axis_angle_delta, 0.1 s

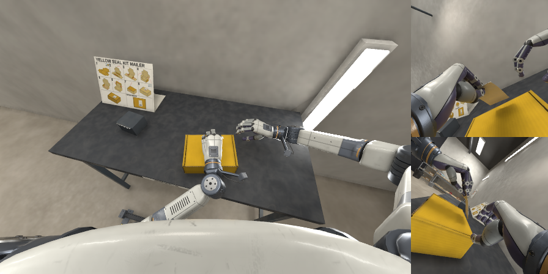R 525 -175 142, 19 69 -70, 17 68 72, 41, tips 15 19 125, 21 75 126, 4 75 125, -12 76 122, -27 78 109. L 478 -41 191, 82 0 -57, -57 0 -82, 0, tips 15 -41 124, 20 -51 126, 4 -53 125, -12 -47 121, -27 -49 109. Base. Head 0 54. Camera 123 1 676, 59 0 -81, 0 -100 0

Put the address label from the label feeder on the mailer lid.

right position: -0.2 0.0 0.0; rotation: -0.53 0.80 -0.27 0.9; gripper: 4.1; thumb: 0.0 0.0 0.0; index: 0.0 0.0 0.0; middle: 0.0 0.0 0.0; ring: 0.0 0.0 0.0; little: 0.0 0.0 0.0
left position: 0.1 -0.1 -0.8; rotation: -0.29 0.00 0.96 2.6; thumb: 0.3 -1.2 -0.4; index: 0.0 0.9 -0.3; middle: 0.0 0.3 -0.1; ring: 0.0 0.0 0.0
base: 0.0 0.0 0.0
head: 0.1 -0.1
